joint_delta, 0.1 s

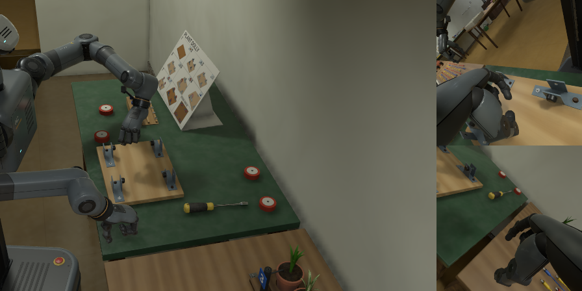R joints 101 118 -106 127 105 -43 -7, 491 -371 943, 1 0 -100, 87 49 0, 37, tips 17 9 123, 27 83 125, 6 44 75, -13 40 66. L joints 63 75 -54 119 122 -70 -56, 457 123 912, 1 0 -100, 32 95 0, 10, tips 17 -27 107, 26 -65 109, 6 -43 74, -13 -40 67. Torso joints 555. Base. Camera 644 -1416 2022, 7 81 -58, 100 -2 9

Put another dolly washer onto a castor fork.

R500500500500499500501501t500500500i500500500m500500500r500500500 L452590531502535508468501t500500500i500500500m500500500r500500500 B500500500
